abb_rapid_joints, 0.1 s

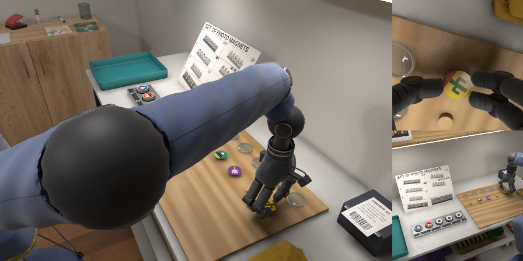R joints 140 45 -141 99 -73 30 -59, 759 -448 39, 1 0 -100, -98 -21 -1, 31, tips 0 -29 159, 15 25 160, -15 25 160. Torso joints 372. Base. Camera 338 -868 672, 36 74 -57, 90 -44 0
MoveAbsJ [139.9,45.4,-141.0,99.0,-73.5,29.8,-59.5], vmax, fine, tool0;
g_MoveTo 31.5;
Set_thumb [0.0,-28.6,158.6];
Set_index [15.2,25.3,160.0];
Set_middle [-15.2,25.4,160.3];
Set_torso [371.7];
Set_base [0.0,0.0,0.0];

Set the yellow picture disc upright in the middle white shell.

MoveAbsJ [141.0,43.7,-139.5,100.0,-74.2,31.5,-51.6], vmax, fine, tool0;
g_MoveTo 16.5;
Set_thumb [0.0,-25.7,157.6];
Set_index [15.2,23.5,159.4];
Set_middle [-15.2,23.5,159.5];
